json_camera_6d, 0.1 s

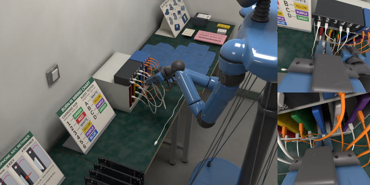R 59 -62 2149, -69 31 65, 42 -56 72, 11. L 59 -70 1949, -69 31 65, 41 -57 71, 12. Base. Camera 1395, -1 -79 -62
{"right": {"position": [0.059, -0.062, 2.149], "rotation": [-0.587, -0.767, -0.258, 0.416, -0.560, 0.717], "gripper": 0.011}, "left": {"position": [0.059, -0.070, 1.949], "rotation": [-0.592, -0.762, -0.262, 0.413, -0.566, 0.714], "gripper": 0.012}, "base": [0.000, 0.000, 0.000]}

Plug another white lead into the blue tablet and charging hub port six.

{"right": {"position": [0.051, -0.063, 2.149], "rotation": [-0.586, -0.768, -0.258, 0.417, -0.559, 0.717], "gripper": 0.000}, "left": {"position": [0.053, -0.074, 1.949], "rotation": [-0.592, -0.762, -0.264, 0.412, -0.567, 0.713], "gripper": 0.000}, "base": [0.000, 0.000, 0.000]}
